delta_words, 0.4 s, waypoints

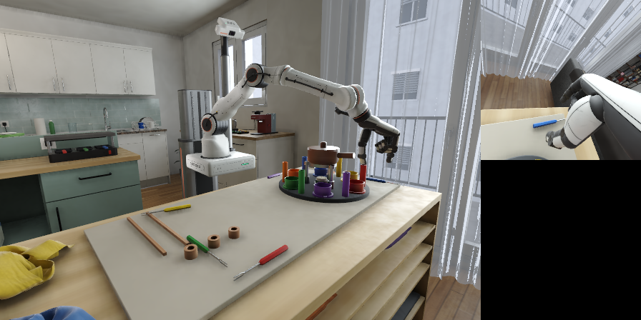R 548 212 965, 6 100 4, 99 -6 9, 57, tips 22 12 177, 22 119 178, 9 62 106, -14 57 94, -30 55 84. Base. Camera 315, -1 20 98, 100 3 0

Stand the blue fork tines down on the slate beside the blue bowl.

R down 9 near 3 tipaway 2 cw 28 tipright 4 close 23t500515486i502480479m500500500r500500499l500500500 B500500500
